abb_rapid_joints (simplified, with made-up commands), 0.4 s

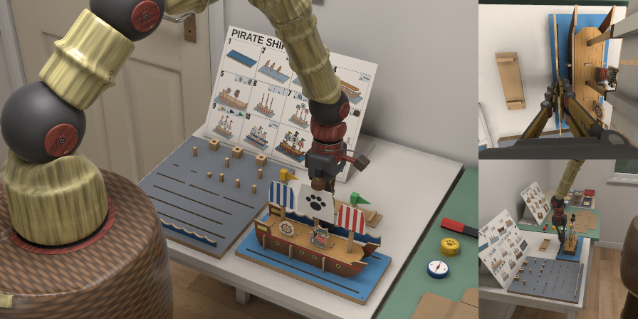R joints 11 48 31 77 -14 29 -100, 603 -143 49, -9 -10 -99, -97 -20 11, 3. Torso joints 413. Base. Camera -508 -922 1207, 59 55 -59, 67 -74 -2
MoveAbsJ [10.9,47.6,30.6,77.1,-13.8,29.2,-100.4], v10, fine, tool0;
g_MoveTo 3.3;
Set_torso [413.0];
Set_base [0.0,0.0,0.0];

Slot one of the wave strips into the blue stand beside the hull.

MoveAbsJ [11.6,47.6,31.0,77.2,-15.0,28.5,-100.0], v30, fine, tool0;
g_MoveTo 0.1;
